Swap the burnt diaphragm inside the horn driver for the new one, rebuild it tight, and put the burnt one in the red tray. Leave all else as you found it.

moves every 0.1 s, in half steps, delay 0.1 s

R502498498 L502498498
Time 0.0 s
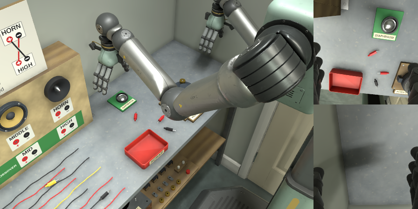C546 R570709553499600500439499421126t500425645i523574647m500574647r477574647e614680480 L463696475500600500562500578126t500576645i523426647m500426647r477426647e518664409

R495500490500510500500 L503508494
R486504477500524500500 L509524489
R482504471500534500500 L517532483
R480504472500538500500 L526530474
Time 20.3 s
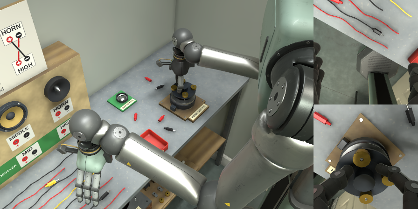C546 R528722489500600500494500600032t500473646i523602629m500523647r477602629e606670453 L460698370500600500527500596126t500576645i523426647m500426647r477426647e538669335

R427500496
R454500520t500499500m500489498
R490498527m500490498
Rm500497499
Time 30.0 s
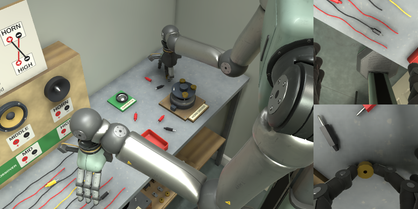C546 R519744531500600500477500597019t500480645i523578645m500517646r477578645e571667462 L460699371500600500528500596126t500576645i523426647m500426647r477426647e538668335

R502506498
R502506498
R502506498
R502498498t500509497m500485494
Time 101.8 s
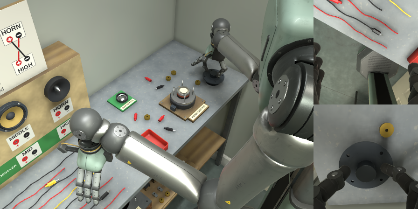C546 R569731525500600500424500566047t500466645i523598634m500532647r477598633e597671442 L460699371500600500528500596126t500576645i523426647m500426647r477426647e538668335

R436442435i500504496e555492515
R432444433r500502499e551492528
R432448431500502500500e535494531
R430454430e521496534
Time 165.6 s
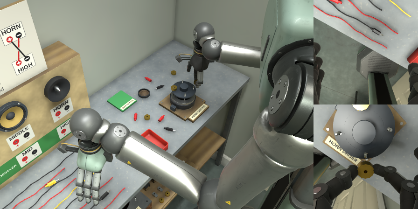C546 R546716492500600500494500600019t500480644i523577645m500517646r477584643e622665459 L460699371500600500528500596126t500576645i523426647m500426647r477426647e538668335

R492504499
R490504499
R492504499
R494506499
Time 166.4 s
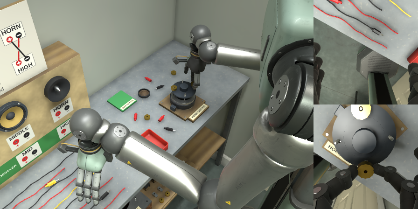C546 R544718492500600500494500600019t500480644i523577645m500517646r477584643e618666458 L460699371500600500528500596126t500576645i523426647m500426647r477426647e538668335

R502508498
R502508500
R502508500
R502506498
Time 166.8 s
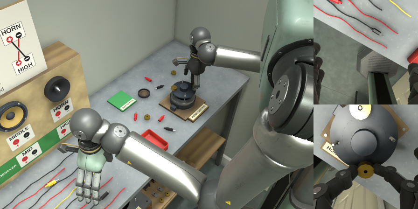C546 R543721492500600500494500600019t500480644i523577645m500517646r477584643e617667455 L460699371500600500528500596126t500576645i523426647m500426647r477426647e538668335

R502508498
R502506500
R502502500
hold
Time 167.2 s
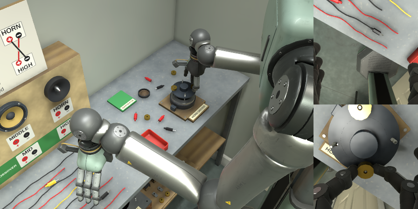C546 R543722492500600500494500600018t500480645i523577645m500517646r477584643e616668454 L460699371500600500528500596126t500576645i523426647m500426647r477426647e538668335

hold
Rt500506498m500491497r500503498
Rt500501500m500498500r500501500
Rt500499500m500501500
hold
Rt500499500m500501500
Rm500501500r500499501
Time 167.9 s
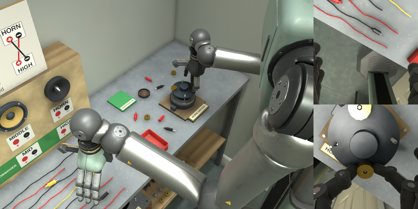C546 R543722492500600500494500600022t500479645i523577645m500518647r477585643e616668453 L460699371500600500528500596126t500576645i523426647m500426647r477426647e538668335

Rt500496500i500505498m500505500r500503498
Rt500496500
Ri500504498
Rt500499500i500510494r500509494
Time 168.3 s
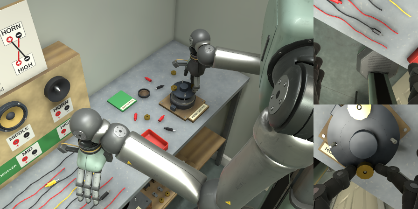C546 R544723492500600500494500600029t500476645i523581643m500522647r477585643e616668453 L460699371500600500528500596126t500576645i523426647m500426647r477426647e538668335

R496498498i500514492r500509494
R484496495i500513492r500514490
R475494490i500511492r500508494
R480496474i500508493
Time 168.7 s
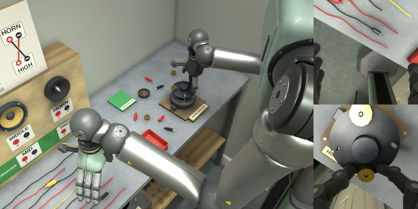C546 R541722491500600500494500600031t500475645i523594636m500523647r477594636e615668454 L460699371500600500528500596126t500576645i523426647m500426647r477426647e538668335

R501498462i500507494r500504496
R548500476r500505495e543488486
R573498508r500505495e544488470
R558502545m500490498e508500475
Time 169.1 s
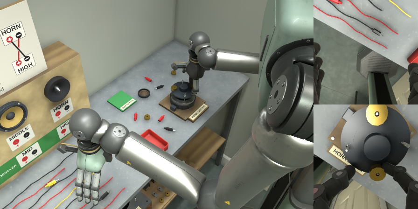C546 R547722488500600500493500600039t500475645i523602630m500532648r477600631e621666453 L460699371500600500527500596126t500576645i523426647m500426647r477426647e538668335

R508500566m500489498e464512503
R447500543m500497499e441514537
R424500500r500501500e451508542
R444496459i500501500m500501500e486500525
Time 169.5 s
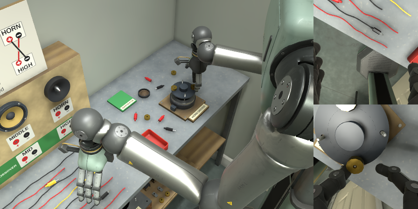C546 R543722495500600499493501600038t500467646i523602629m500523646r477602629e615668454 L461698370500600500528500596126t500576645i523426647m500426647r477426647e538668335

R498500434t500509498e532490503
R558500453t500503499e560486475
R580496497e551488458
R558500543m500492499e508500471
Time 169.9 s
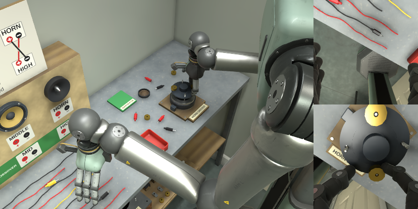C546 R544722488500600501493499600041t500475645i523603629m500534648r477603629e619667456 L459699371500600500527500596126t500576645i523426647m500426647r477426647e538668335

R504498568m500489498e462512503
R445500543m500497500
R424500500
R444498457
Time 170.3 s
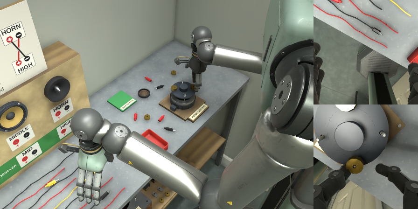C546 R543722495500600499493501600039t500466646i523603629m500523646r477603629e615668455 L461699370500600500528500596126t500576645i523426647m500426647r477426647e538668335

R500500432t500509499
R558498451t500504500
R580496497t500501500
R558500543m500491498
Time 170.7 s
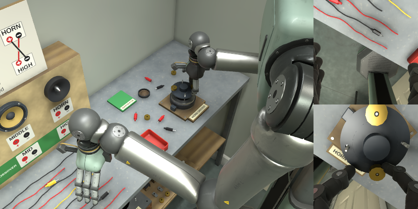C546 R544722488500600501493499600041t500475645i523603629m500534649r477603629e619667455 L460699371500600500527500596126t500576645i523426647m500426647r477426647e538668335

R504498566m500490498
R446500545m500497499
R424502500e450508550
R444498457t500507499m500501500e487498535
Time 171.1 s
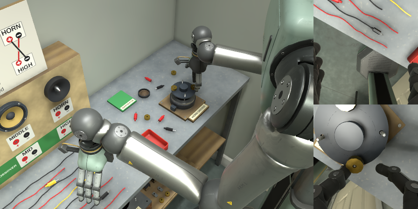C546 R543722495500600499493501600039t500466646i523603629m500523646r477603629e615668454 L460699370500600500528500596126t500576645i523426647m500426647r477426647e538668335

R500500434t500509498e533490505
R556498453t500504499e560486475
R580496495t500501500e553488459
R556500541m500492498e508500473
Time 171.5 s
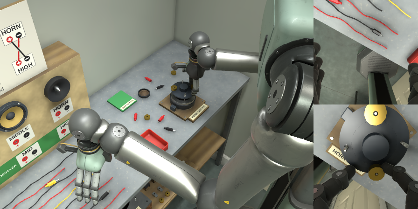C546 R544722488500600501493499600041t500475644i523603629m500534648r477603629e619666457 L460699371500600500527500596126t500576645i523426647m500426647r477426647e538668335

R504500568m500489498e462512503
R446500547m500496500e441514535
R424500500m500499500
R446496458t500507499
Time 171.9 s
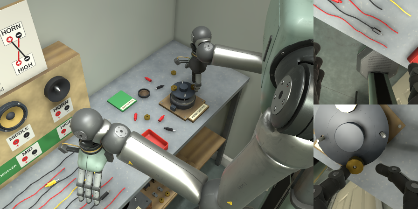C546 R543722495500600499493501600039t500466646i523603629m500522646r477603629e615668456 L460699370500600500528500596126t500576645i523426647m500426647r477426647e538668335

R500500432t500509498m500501500
R558498453t500504499
R580496497
R558500543t500500501
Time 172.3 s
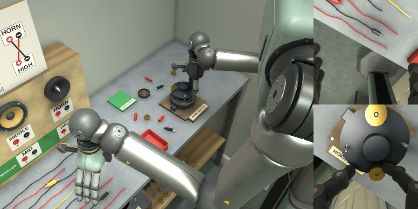C546 R544722488500600501493499600041t500475645i523603629m500534648r477603629e619667457 L460699371500600500527500596126t500576645i523426647m500426647r477426647e538668335

R504500566t500499500m500490498
R446500545m500497499
R424500500m500499500
R448496458t500507499
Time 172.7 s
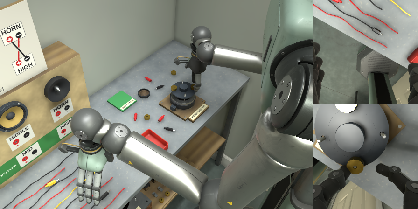C546 R543722495500600499493501600039t500466646i523603629m500523646r477603629e615668455 L460699370500600500528500596126t500576645i523426647m500426647r477426647e538668335

R500500432t500510499e533490509
R558498453t500504499
R580498497t500501500
R558502543
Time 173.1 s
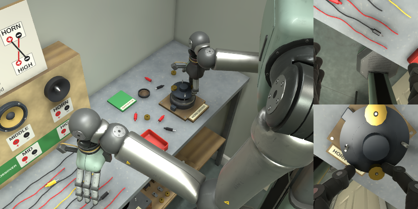C546 R545722488500600501493499600040t500475645i523603629m500534648r477603629e619666457 L460699371500600500527500596126t500576645i523426647m500426647r477426647e538668335

R502498566m500491498
R445500543m500497499
R426500506m500499500
R450496482t500507499
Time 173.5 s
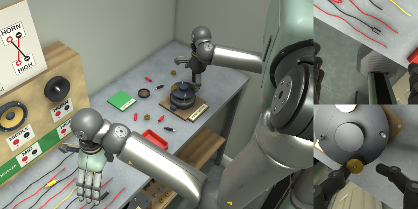C546 R543722495500600499493501600039t500466646i523603629m500523646r477603629e615668456 L460699370500600500528500596126t500576645i523426647m500426647r477426647e538668335

R493500468t500511498
R512498475t500505499
Rt500502499
hold
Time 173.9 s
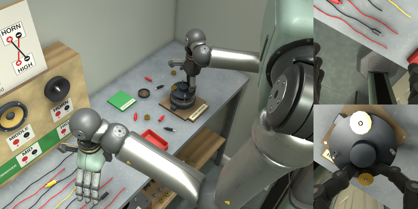C546 R540722492500600500494500600030t500475645i523603629m500523647r477603629e614668458 L460699371500600500528500596126t500576645i523426647m500426647r477426647e538668335

Rt500499500
hold
hold
R500500500
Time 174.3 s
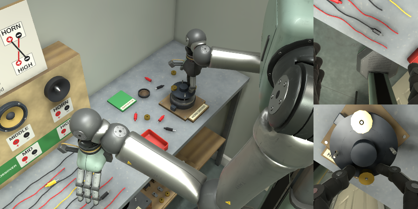C546 R540722491500600500494500600030t500475645i523603629m500523647r477603629e614668458 L460699371500600500528500596126t500576645i523426647m500426647r477426647e538668335

hold
hold
hold
R498498476
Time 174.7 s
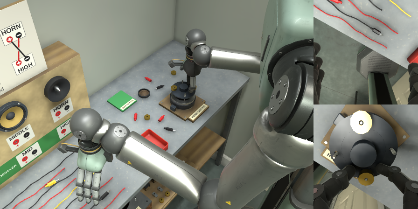C546 R539722492500600500494500600030t500475645i523603629m500523647r477603629e614668458 L460699371500600500528500596126t500576645i523426647m500426647r477426647e538668335

R501496460
R540496473
R572498498e552486478
R561502531e521494484
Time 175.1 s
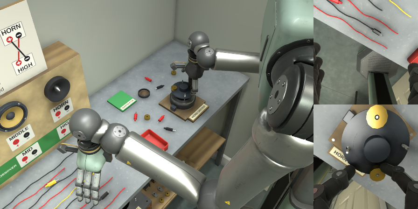C546 R543722487499600501493499600041t500475645i523603629m500534648r477603629e618667457 L460699371500600500527500596126t500576645i523426647m500426647r477426647e538668335

R515500557m500488497e476508502
R462500543m500496499e448512528
R431500510e447508539
R449498472e480500524
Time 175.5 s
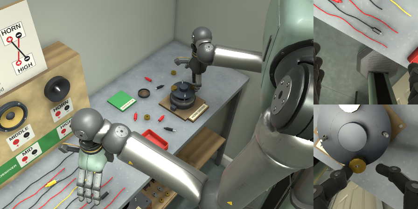C546 R544722495500600499493501600036t500469646i523603629m500523646r477603629e616667457 L461699370500600500528500596126t500576645i523426647m500426647r477426647e538668335

R490498449t500507499e517494507
R543498460t500503500e547490484
R572496492500500500500e551490468
R555500528e520498472
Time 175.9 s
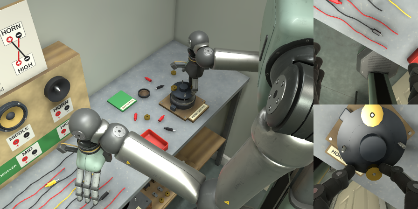C546 R544722489500600501493499600037t500475645i523603629m500530648r477603629e618666459 L460699371500600500527500596126t500576645i523426647m500426647r477426647e538668335

R512500549m500492499e480506496
R461500537m500498500e454510524
R432500506e451508536
R447496472
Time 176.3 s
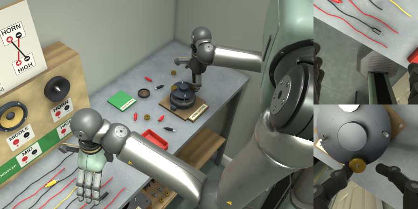C546 R541722494501600499493501600035t500470646i523603629m500523647r477603629e613668459 L460699371500600500528500596126t500576645i523426647m500426647r477426647e538668335

R490498449t500506498
R545498460t500503499
R571496490t500501500
R554500526
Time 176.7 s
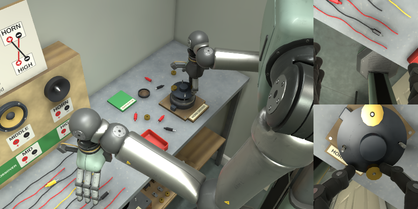C546 R544722488500600501493500600037t500475645i523603629m500530648r477603629e618666459 L460699371500600500528500596126t500576645i523426647m500426647r477426647e538668335

R512500549m500492498
R461500539m500497499
R430500508m500499500
R447498472
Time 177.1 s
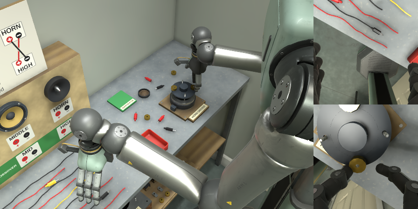C546 R541722494501600499493501600036t500469646i523603629m500523646r477603629e613668459 L460699371500600500528500596126t500576645i523426647m500426647r477426647e538668335

R490498449t500507498e515494513
R545498460t500503499e547488490
R572496492
R554500526
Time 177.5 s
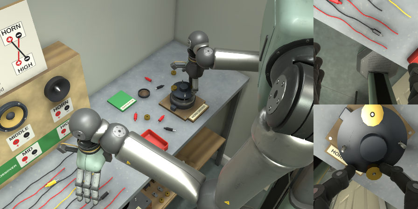C546 R544722489500600501493499600037t500475645i523603629m500530648r477603629e618666460 L460699371500600500527500596126t500576645i523426647m500426647r477426647e538668335

R514500549m500492498
R461498537m500498499
R430500508
R447498472
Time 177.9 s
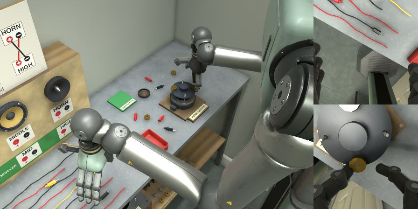C546 R544722494501600499493501600035t500470646i523603629m500523646r477603629e616667457 L460699371500600500528500596126t500576645i523426647m500426647r477426647e538668335

R490498451
R543498460e547488488
R571496490t500501500e552488474
R555500528e518498476
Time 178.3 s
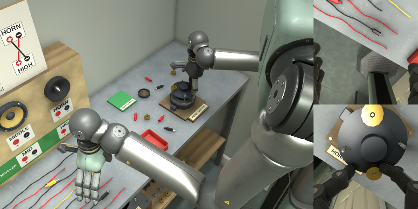C546 R543722488500600501493499600038t500475645i523603629m500531648r477603629e618666459 L460699371500600500527500596126t500576645i523426647m500426647r477426647e538668335

R514500551m500492499e480506496
R461500537m500497500e452510524
R432500508m500499500
R449496488
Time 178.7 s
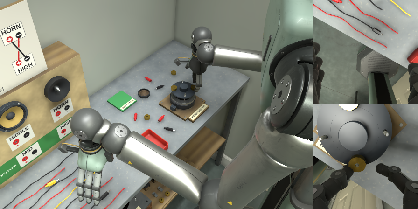C546 R542722494501600499493501600036t500469646i523603629m500523646r477603629e613667460 L460699371500600500528500596126t500576645i523426647m500426647r477426647e538668335

R486498477t500507498
R520500480t500503499
R535500491500494502500t500502500m500499500
R526500496500462502500t500503500i500499501m500495499r500499500
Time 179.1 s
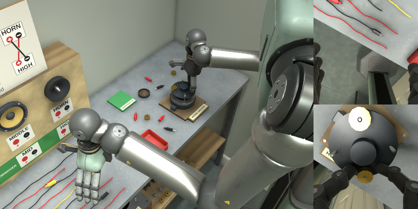C546 R543722492500600500492500600030t500475645i523603629m500523646r477603629e616667458 L460699371500600500528500596126t500576645i523426647m500426647r477426647e538668335

R508500497500426500500t500501500i500500499m500499500r500500499
R498500500500412500500t500504500i500500499m500496500r500500499
R500500500500414500500t500505500i500501499m500496500
R502498498502448500500m500496500r500501500
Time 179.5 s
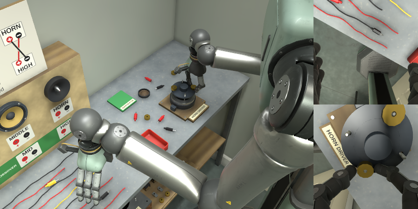C546 R543722492500600500443500582025t500477645i523602629m500520646r477602629e616668453 L460699371500600500528500596126t500576645i523426647m500426647r477426647e538668335

R504498500502484500500t500499500m500499500e502500506
Rt500509497i500497503m500486495r500499501
Rt500519492i500494505m500471486r500494505
Rt500527487i500494505m500461478r500494505
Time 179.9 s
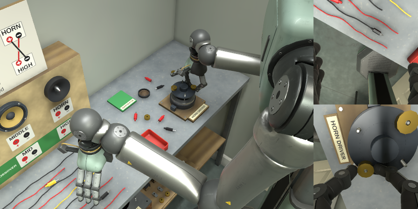C546 R543722492500600501431500572021t500479645i523602629m500518646r477602630e617668451 L460699371500600500528500596126t500576645i523426647m500426647r477426647e538668335

R502498498500502500500i500494505m500463479r500494505
R502498500500508500500i500494505m500463479r500494505
R502498500500534500500t500526488i500494505r500494505
R504496500500560500500i500493505r500493505
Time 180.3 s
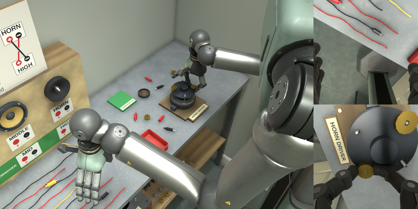C546 R543723491500600500439500580018t500481644i523594636m500517646r477595636e616668452 L460699370500600500527500596126t500576645i523426647m500426647r477426647e538668335

R504498502500572500500t500525488i500493504r500493504
R504498502500574500500i500496503m500462478r500495503
R502496500500574500500i500495503r500494503
R502498500500574500500i500494503r500493504
